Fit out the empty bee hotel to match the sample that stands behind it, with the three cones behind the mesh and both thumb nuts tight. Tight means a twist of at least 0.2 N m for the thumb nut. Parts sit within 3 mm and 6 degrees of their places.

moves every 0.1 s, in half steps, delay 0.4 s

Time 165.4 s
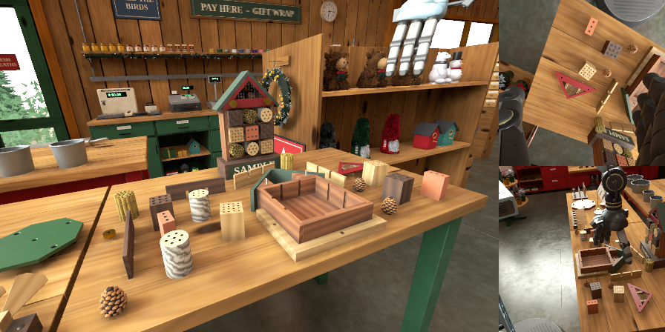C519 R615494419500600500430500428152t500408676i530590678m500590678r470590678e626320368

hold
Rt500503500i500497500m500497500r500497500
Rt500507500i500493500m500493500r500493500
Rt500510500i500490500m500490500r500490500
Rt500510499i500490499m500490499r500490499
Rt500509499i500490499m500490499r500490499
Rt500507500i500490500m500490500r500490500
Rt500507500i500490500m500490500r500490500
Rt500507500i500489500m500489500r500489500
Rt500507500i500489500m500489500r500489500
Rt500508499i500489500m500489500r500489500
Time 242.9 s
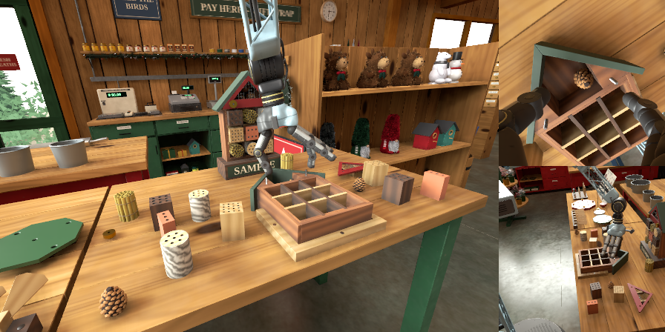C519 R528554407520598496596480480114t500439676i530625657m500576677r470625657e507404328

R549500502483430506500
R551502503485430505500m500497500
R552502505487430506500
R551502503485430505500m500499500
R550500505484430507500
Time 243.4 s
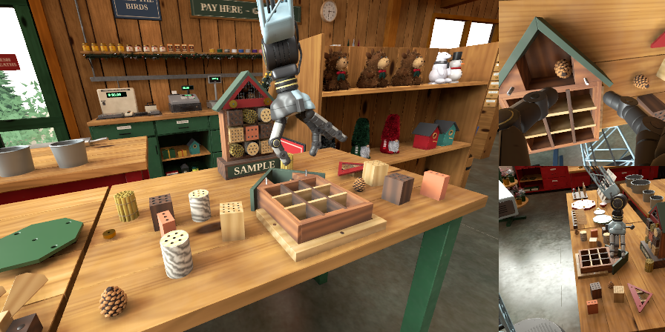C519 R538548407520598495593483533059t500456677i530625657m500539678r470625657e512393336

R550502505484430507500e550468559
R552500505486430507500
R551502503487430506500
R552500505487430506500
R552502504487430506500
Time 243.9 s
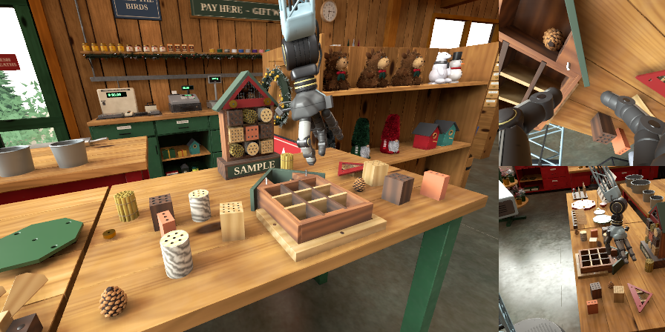C519 R549548408519598494561493579053t500461676i530625657m500537678r470625657e522384350

R552502505486430507500
R551502503486430507500
R550502505486430507500
R550500505489430506500
R552502504489430506500
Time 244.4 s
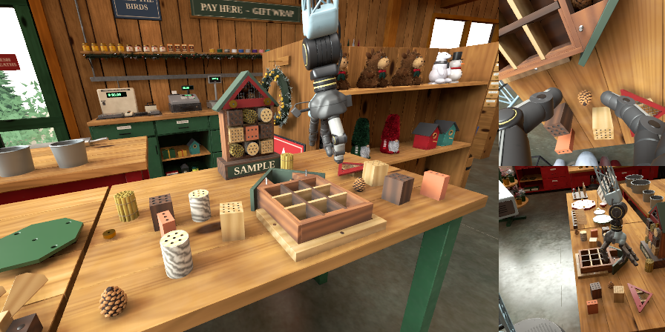C519 R563549409517598493496507600053t500461676i530625657m500537678r470625657e537376365

R551502503489434506500
R546502503489438506500
R535506503491452505500
R523518501494470504500
R509520499497486501500
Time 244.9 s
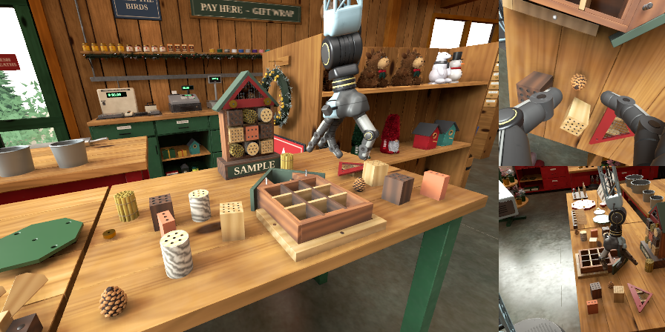C519 R576549410516599493438515577053t500461676i530625657m500537678r470625657e555371379

R502514501
hold
R501500498
hold
hold
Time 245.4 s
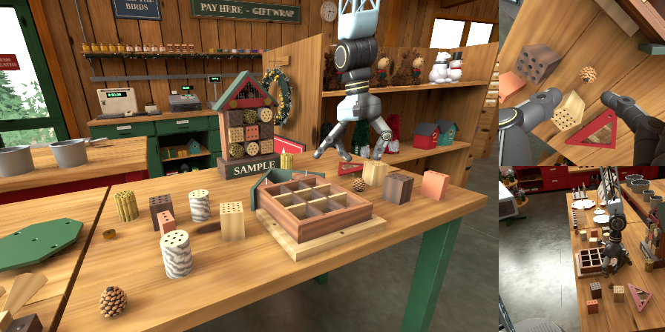C519 R584552411514599492414517548053t500461676i530625657m500537678r470625657e567372386

hold
R500516500t500502499m500498499
R501534498t500504499i500497502m500495499r500497502
R501554496499502502500t500501500i500500499m500498500r500500499
R501562498t500503500i500497502m500496500r500498502
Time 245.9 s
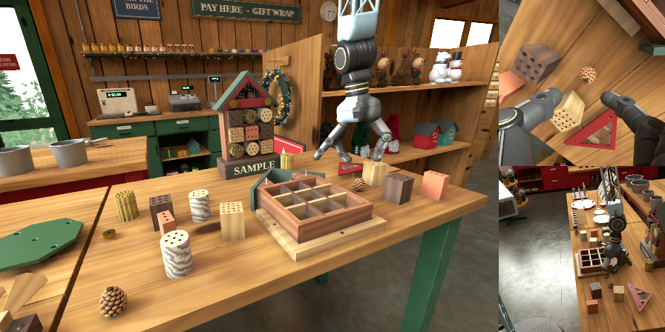C519 R584553411515599492414517548053t500461676i530625657m500537678r470625657e566373386

R503566497t500501500i500502498m500501500r500502498e498564516
R500560500m500501500
R498548499
R500534500
R502518501r500503497
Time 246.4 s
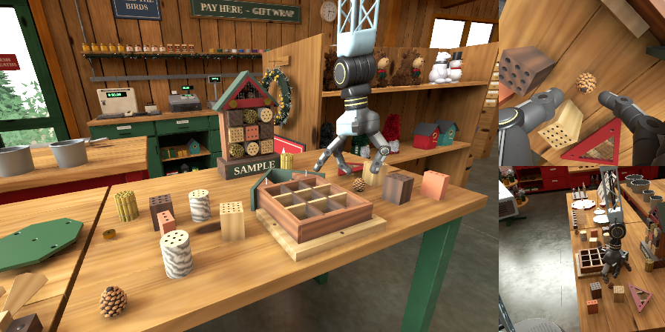C519 R584564410514599491414516549046t500463676i530622658m500533678r470624658e567381389

Rt500499500i500501500r500503497
Rr500503497
R501500498r500503497
Rr500503497
Rt500503500m500497500r500508493
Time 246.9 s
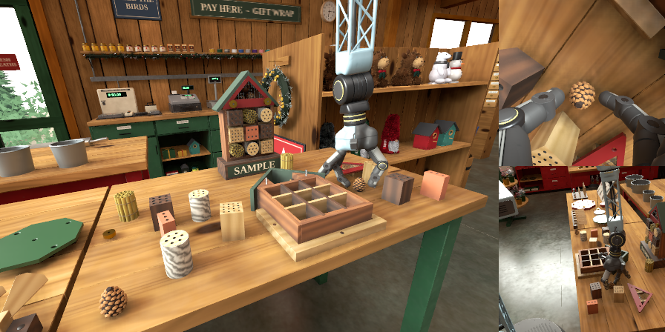C519 R584573410514599492414516549047t500464676i530624657m500534678r470619662e566392391

Rt500505500m500496500
Rm500496500
Rt500505500m500496500
Rt500504500m500496500
Rt500504500m500496500
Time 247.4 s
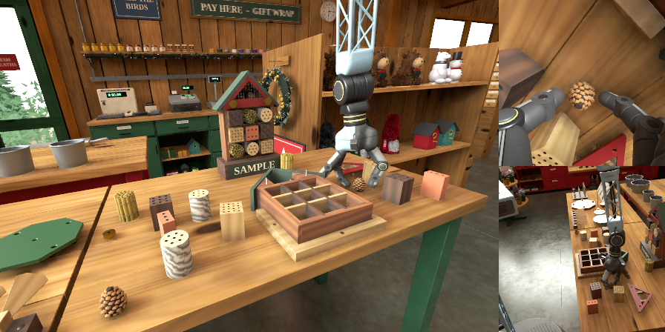C519 R584573410514599492414516549045t500464676i530625657m500533678r470618663e566392391

Rt500504500m500496500
Rt500499500m500501500
Rt500503499i500499501m500495498r500502498
Rt500506498i500495504m500489497r500498502
Rt500509497i500491508m500485496r500494505
Rm500487496r500492506
Rt500510497i500492506m500487496r500492506
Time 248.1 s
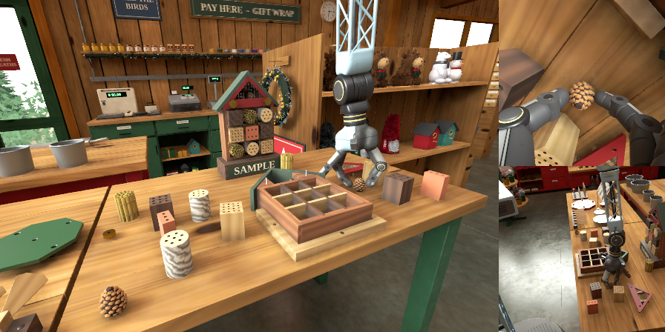C519 R584573410514599492414516549034t500470676i530625657m500528678r470622659e566392391

Ri500492506r500494504
R500488500i500492506r500498501
R500466500i500492505
R500434500i500496502r500503498
R500404500
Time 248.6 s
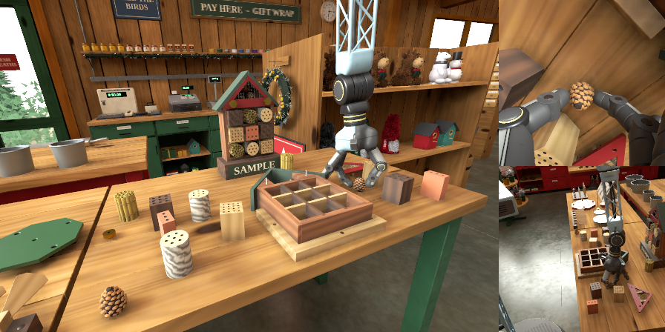C519 R584573410514599492414516549031t500471675i530614666m500525677r470609669e566392391

R490390498497494501500i500496502r500504497
R473392498496482505500i500494503
R448420496493462508500i500493504
R423460493489446513500
R406494493487434516500i500496502
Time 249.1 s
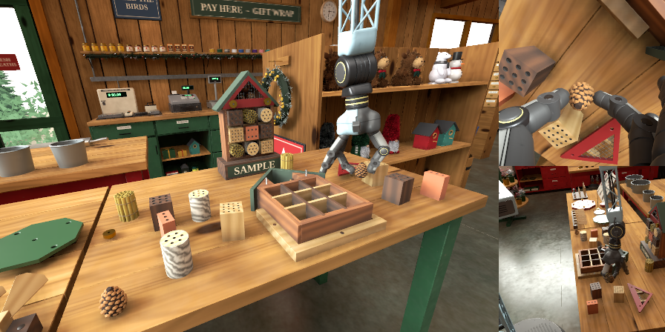C519 R584559410514599492414516549031t500471675i530606671m500525677r470605672e567381389

R403506494488432519500
R404506492490432520500
R404504492492432520500
R402504491494432521500i500498500e518518516
R404504492495432524500e519520516
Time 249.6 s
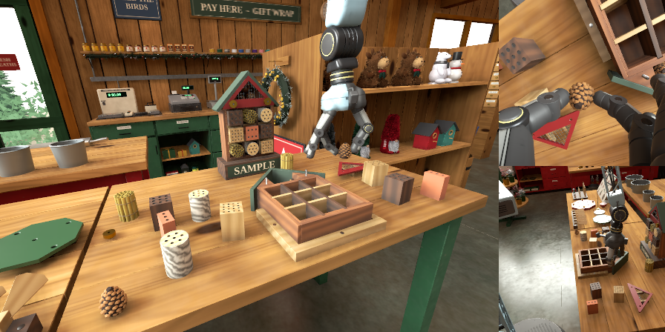C519 R567546409507599489401508509031t500471675i530598675m500525677r470602674e569365385

R404504492497432525500e522524520
R407504491499432525500
R408508494499436523500
R418516495500444522500
R440526493500460515500
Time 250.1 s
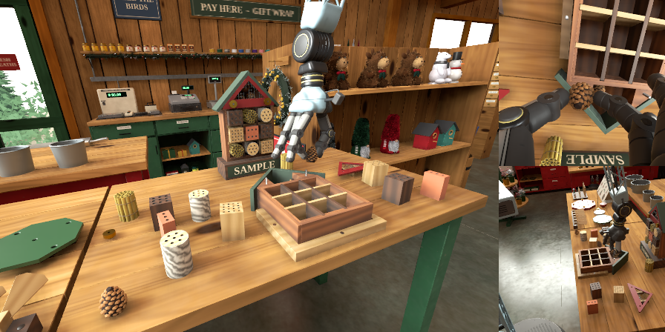C519 R542547406498599484413490451031t500471675i530595676m500525677r470602674e573369388

R469534496501480509500
R490532498500494504500
hold
R502504501
hold
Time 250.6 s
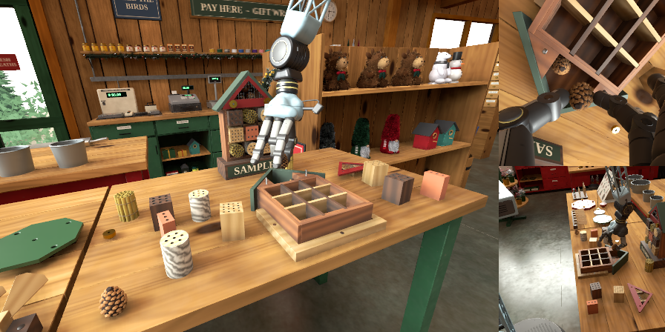C519 R523550405490598481447479418030t500471675i530595676m500525677r470602674e576379393

hold
R502514501t500508498i500499501m500489497
R502530501t500507499m500491498
R503542499t500505499m500493498
R500542500i500501500m500494498r500507496
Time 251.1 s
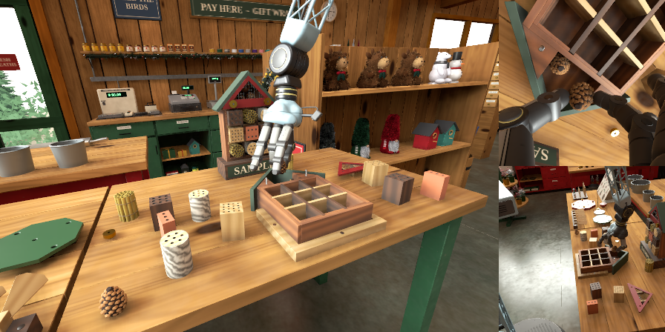C519 R522554404489598481449478417030t500471675i530595676m500525677r470602674e577383394

R501534498t500504499i500503498r500508495
R501526498t500503499i500505497m500495499r500509494
Ri500507497r500507495
R500506500i500507497m500496499r500506496
Ri500506497r500506495
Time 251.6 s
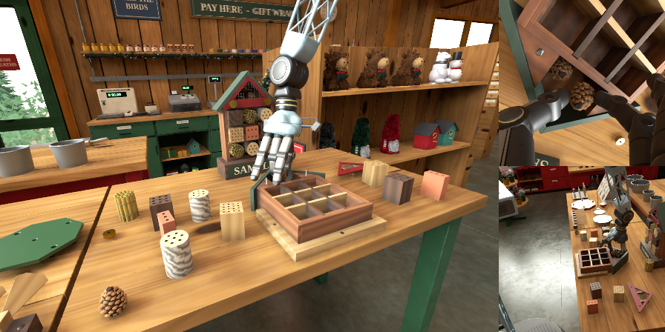C519 R523562405489597481449478417031t500471676i530595676m500526678r470604673e576389395

Ri500505497r500506495
R500498500r500505496
Ri500503498
Rt500502500i500503498
R500498500r500506495
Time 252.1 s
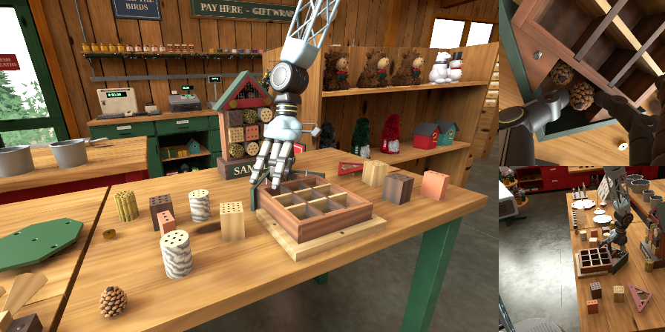C519 R523565404489598481449478417032t500471676i530604672m500526678r470610669e575393396

hold
hold
hold
Rt500502500m500498500r500503498
Rt500500499m500500501r500501500
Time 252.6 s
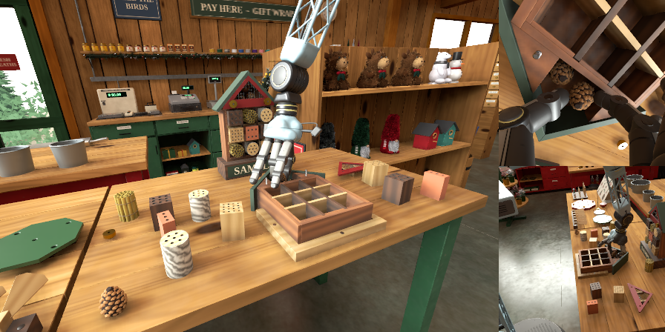C519 R523565404489598481449478417032t500471676i530608669m500526678r470610669e575392396

Rt500499500m500501500
hold
Rt500498500m500501499r500498501
Rt500498500m500501500r500497502
Rt500495500i500502499m500505500r500499501
Rt500492500i500509494m500508500r500509494
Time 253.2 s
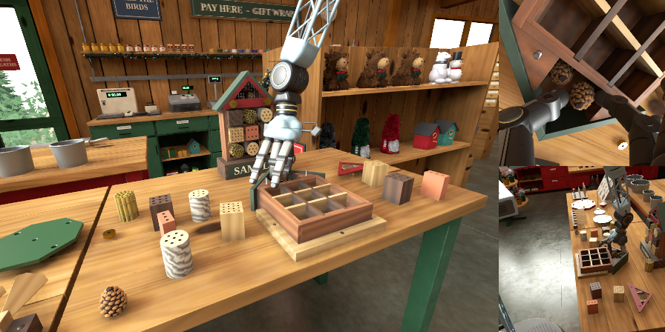C519 R523564404489598481449478417034t500470676i530609669m500527678r470610668e575392396

Ri500511492m500509500r500512491
Rt500493500i500511492m500510501r500511491
Rt500493500i500507494m500511501r500508493
Rt500492500i500505496m500512501
Rm500513502r500505496
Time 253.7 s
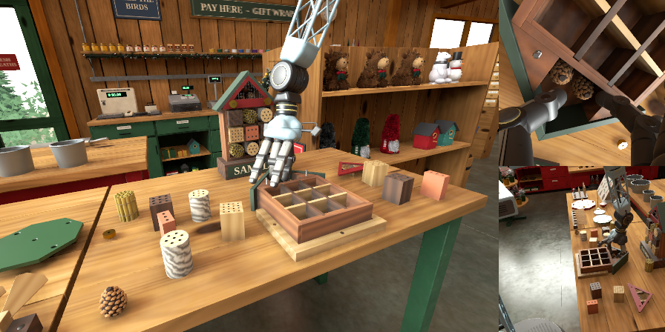C519 R522564404489598481449478417039t500467676i530612667m500529678r470611668e575392395

Rt500491501m500514502
Rt500490501m500516502r500504496
Rm500517502
R502502501497500501500t500489501m500518502
Rt500488501m500520502
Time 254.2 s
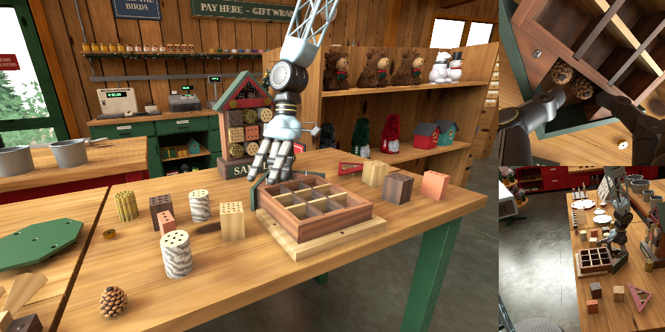C519 R522564404489598482449479417042t500465675i530625657m500530677r470622660e575392395

Rm500521503
Rt500487502m500522503
Rt500486502m500523503
Rt500485502m500525503
Rm500526503
Rt500484501m500527502
Rm500529502
Rt500483501m500530502
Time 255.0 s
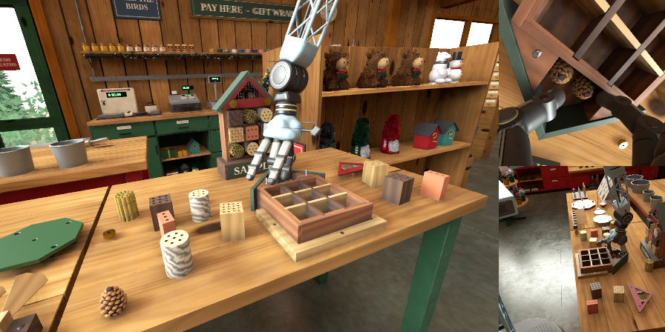C519 R522564405489598482449479417042t500465675i530625657m500530677r470624657e574392395

Rm500531502
Rt500482501m500532502
Rt500481501m500534502
Rm500535502
Rt500480501m500536502
Rm500537501
Rt500479501m500539501
Rt500478501m500540501
Rm500541501
Rt500477501m500542501
Rt500476501m500543500
Rm500545500
Rt500475501m500546500
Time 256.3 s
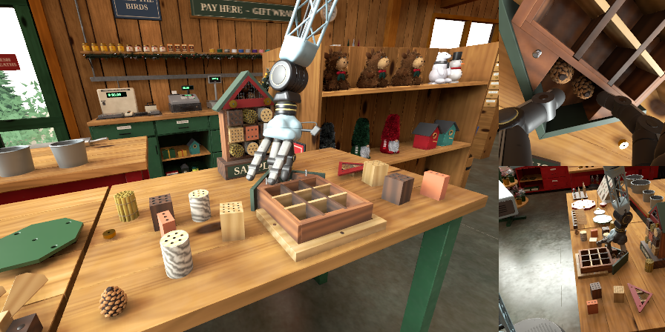C519 R522564405490598483448480417043t500464675i530625657m500531677r470624657e574391395

Rm500547500
Rt500474500m500548499
Rm500549499
Rt500473501m500550499
Rm500551498
Rt500472500m500552498
Rt500472500m500553498
hold
Rt500471500
hold
Rt500470500
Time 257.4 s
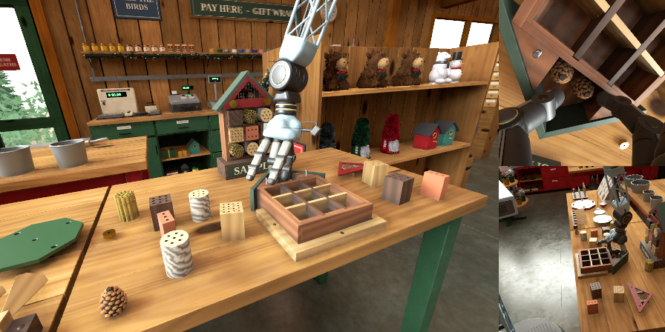C519 R522564405490598483448480417044t500463676i530625657m500531677r470624657e573391394

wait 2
Rt500469499
hold
R503492499t500468499
R503470499
R496442494495502502500m500553497
R490420487493508502500t500485499m500515498
R469422469495524496500t500510500i500498502m500467501r500496503
R443450437494546489500t500520500i500496504m500459501r500494505e426444447
R420484408491562484500t500518500i500495505m500470499r500494505e386470429
R412498403492568482500t500493500i500502498m500510499r500503497
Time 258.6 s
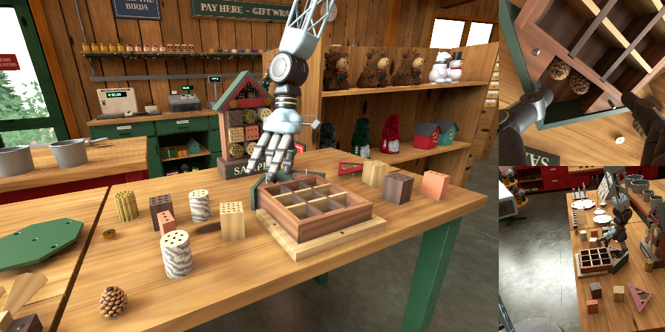C519 R522560404490598483448480417096t500448676i530625657m500567679r470624657e574386394

R415500404495570481500t500491500m500515500
R417500405497570481500t500496500m500510500r500505496
R416502402496568483500t500505500m500497500
R415504406498566484500t500509500m500492500
R419502410498566484500t500511500m500489500
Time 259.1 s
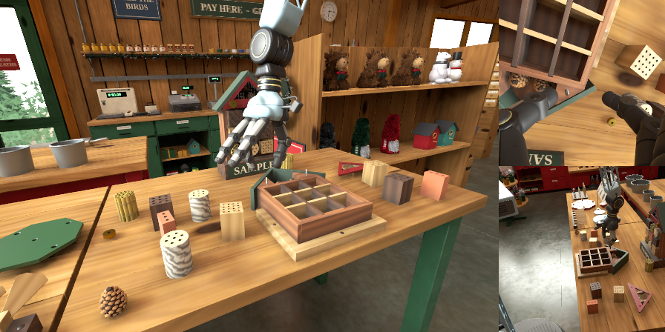C519 R508548388491598481418482446065t500453676i530621661m500541678r470619661e556374381

R420502408498564484500t500511500m500489500
R421502406498564484500t500505500m500495500
R420502408500564483500t500504500m500495500
R421502411500566483500i500502498r500499501e426516367
R420502408501566486500i500503497m500498500r500501500
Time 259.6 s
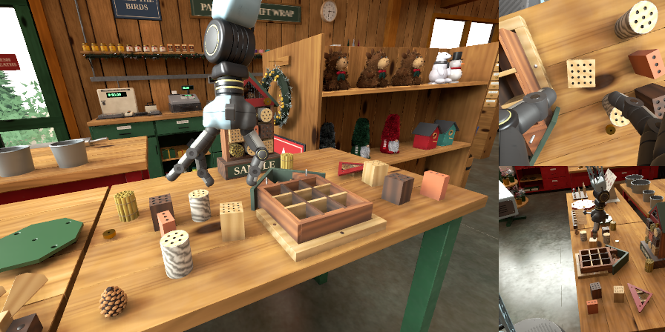C519 R488548365496598483400496504069t500454676i530622660m500546678r470625657e530373356

R418502407501566486500t500502500m500498500r500500501
R418502407502566484500t500504499i500501499m500495499r500496504
R418502407502566484500t500501500i500505496m500499500r500499500
R423502411503564486500r500501499
R434506422503556488500t500499500i500503497
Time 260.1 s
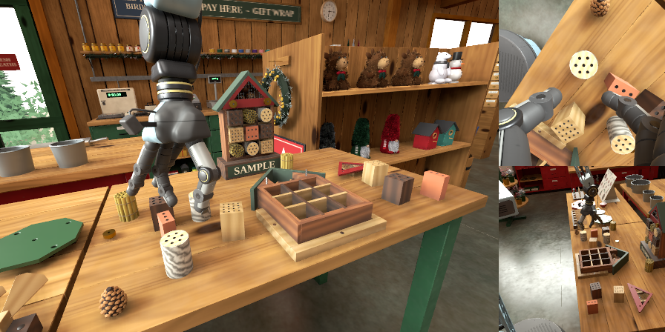C519 R468549342500599483419510558054t500460676i530621660m500538678r470625657e511377325

R455514450503538493500i500501499
R478522474501520496500
R492516493
hold
R500500500
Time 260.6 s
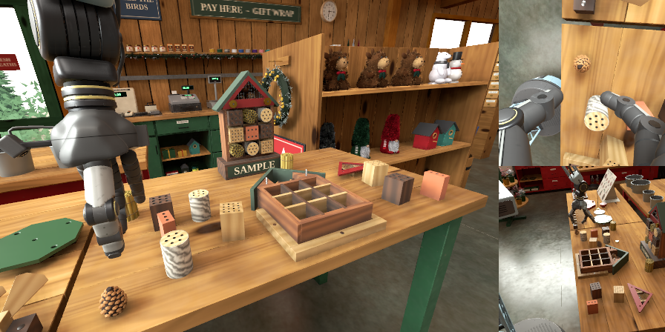C519 R448549320504599484464517592051t500462676i530625657m500536678r470624657e501386296

hold
hold
hold
hold
hold
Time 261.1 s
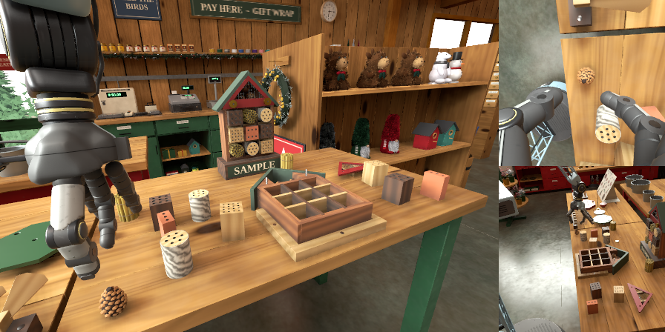C519 R445553316505599484473517595052t500461676i530625657m500536678r470625657e500390292

R501500503
hold
hold
hold
R501516498500502500500t500502500m500498500
R502534494500504500500t500503499i500498502m500496499r500498501
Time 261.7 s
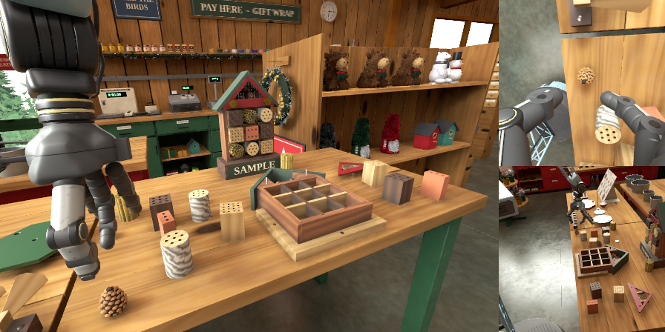C519 R445553316504599484473516595052t500461676i530625657m500536678r470625657e500390292

R505554493500506500500t500501500i500499500m500499500r500501500e492548493
R504564495500506500500t500502500i500499501m500498500r500500501e494554493
R504566495t500500501i500501499m500501501r500501499e496556500
R501560496e497552507
R500548500r500500499e499542508
R500536500r500505496
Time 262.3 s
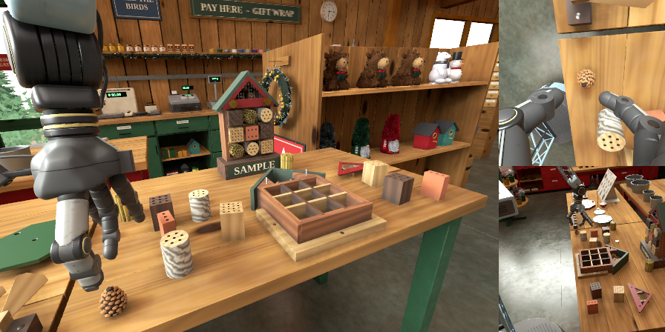C519 R446559316504599484475517595048t500463675i530624658m500534677r470623658e499395292

R500518500r500505496
Rr500505496
hold
R502500501
hold
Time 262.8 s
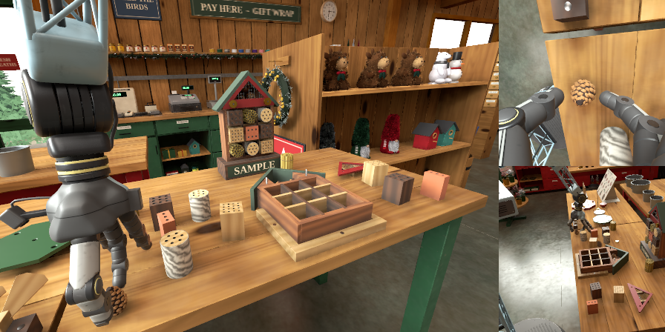C519 R446572315504599484477517596049t500463676i530624657m500535678r470620661e498408293

hold
Rt500503500m500498500r500501499
Rt500506500m500494500
hold
Rt500506500m500494500
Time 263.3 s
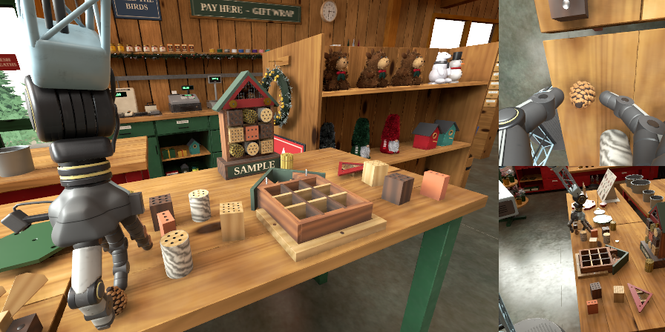C519 R446573315504599484476517596049t500463676i530625657m500535678r470624658e498409293

Rt500506500m500494500
Rt500506500m500494500
Rt500502499m500498499
Rt500504498i500498502m500493497r500501499
R500500500t500508497i500493506m500487496r500497502
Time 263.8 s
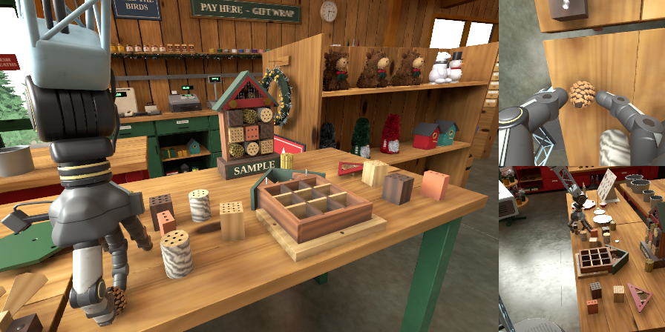C519 R446573315504599484476517596036t500469676i530625657m500528678r470623659e498409293

Rt500510497m500484495r500493506
Ri500492506r500492507
Rt500510497i500492506r500494505
R500496500i500492506r500495504
R500476500i500492505r500496503
R500452500i500492505r500497502
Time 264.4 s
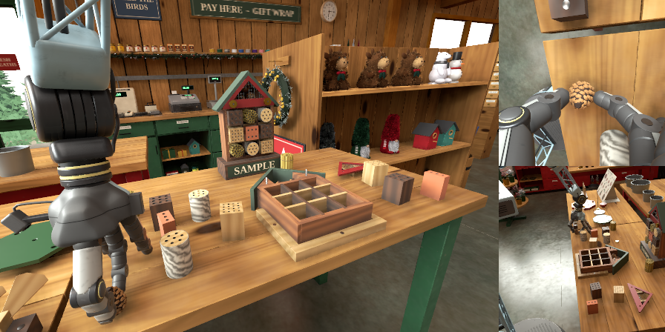C519 R446573315504599484476517596031t500472676i530618662m500526678r470616665e498409293

R500418500i500492505r500498501
R505396504i500492505
R514388519503500499500i500493503r500498501
R532400539504498500500i500496502r500496502
R555438567506498500500i500497501r500495503e518426520
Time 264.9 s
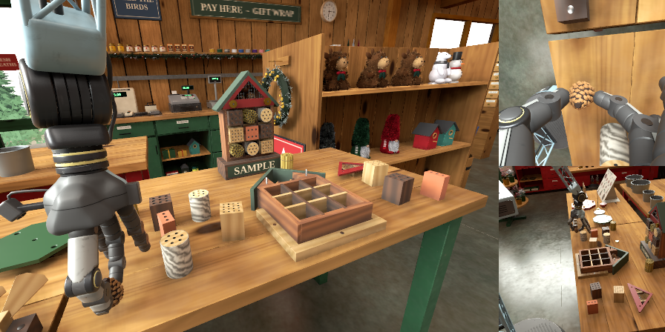C519 R446567315504599484477517596031t500472676i530606671m500526678r470609670e498404293

R574476590510496502500i500496502r500495503e516452541
R584502602510496502500e515470553
R584504602509496504500
R586502603511496504500
R586502603512496503500
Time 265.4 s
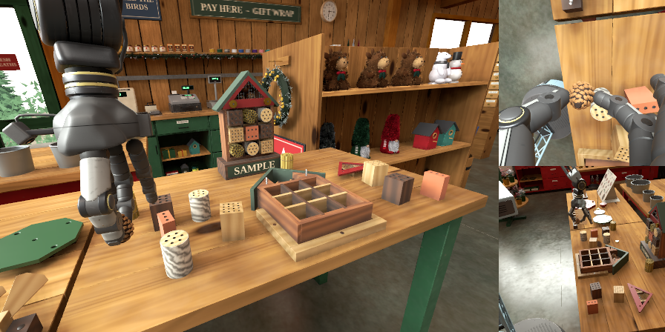C519 R454545324503599488475512596031t500472676i530598675m500526678r470604672e502380294

R584502602512496503500
R584502602512496503500
R586502603512494503500
R586502603512494503500
R584502602512496503500
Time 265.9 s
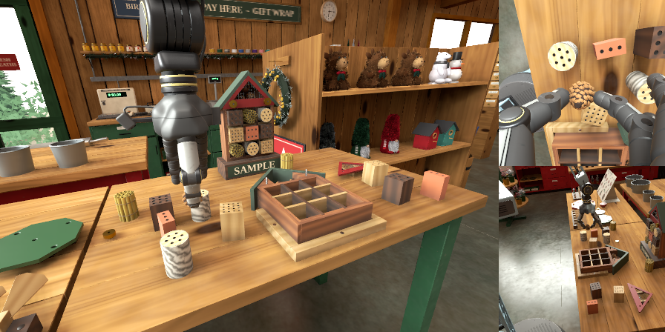C519 R475546350499600497471502596031t500472676i530595677m500526678r470601674e507373311

R584502602512496503500
R584502602512496503500
R584502602511496504500
R586504603511496504500
R584504602512496503500
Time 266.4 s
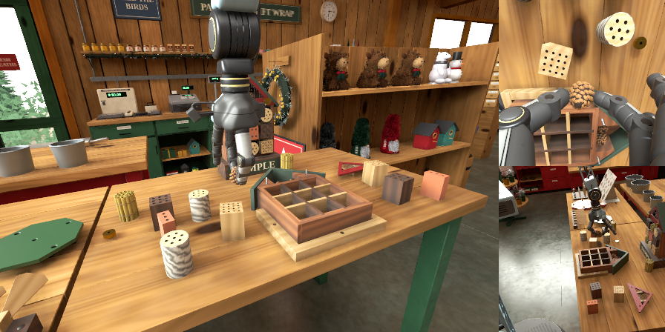C519 R496547376497600507467492594031t500472676i530595677m500526678r470601674e518369335

R574510590512498503500
R561518574509498504500
R538530545506498502500
R517536522
R500526500
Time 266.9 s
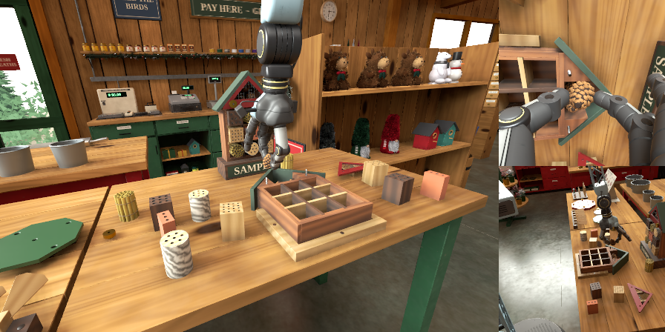C519 R517548402493598517464482591031t500472676i530595677m500526678r470601674e535368360

hold
hold
hold
hold
hold
